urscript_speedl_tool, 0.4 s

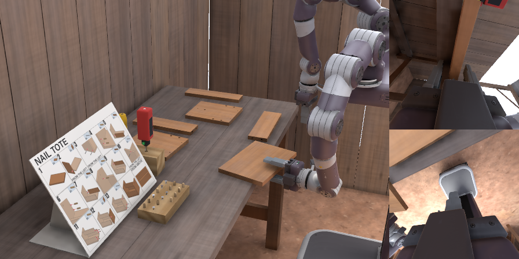R 428 840 1896, -1 100 0, 55 1 83, 0. L 251 894 1612, -82 2 57, -2 -100 1, 51. Base. Camera 1663, 0 42 91, 100 0 0

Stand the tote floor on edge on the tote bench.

speedl(in_tool([0.000, 0.000, 0.000, 0.00, 0.00, 0.00]), a=5) # right
rq_move(255) # right
speedl(in_tool([0.001, 0.000, 0.015, 0.01, -0.02, 0.00]), a=5) # left
rq_move(117) # left
set_base([0.000, 0.000, 0.000])
